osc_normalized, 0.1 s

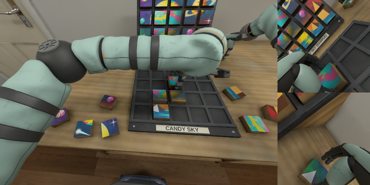R 771 -373 33, 0 0 -100, 97 23 0, 60, tips 13 3 104, 18 76 106, 3 76 106. L 549 -112 43, 0 0 -100, -100 0 0, 45, tips 13 -9 105, 18 -66 106, 3 -66 106. Base. Head 4 32. Camera 258 5 333, 61 6 -79, 7 -100 -3

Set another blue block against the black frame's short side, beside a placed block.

[0.004, 0.000, -0.025, 0.000, 0.000, 0.000, -0.27, 0.000, 0.006, 0.000, 0.000, 0.000, 0.000, 0.000, -0.006, 0.000, 0.001, 0.000, -0.018, 0.001, 0.001, -0.009, 0.25, 0.000, 0.000, 0.000, 0.000, 0.000, 0.000, 0.000, 0.000, 0.000, 0.000, 0.000, 0.000, 0.000, 0.000]
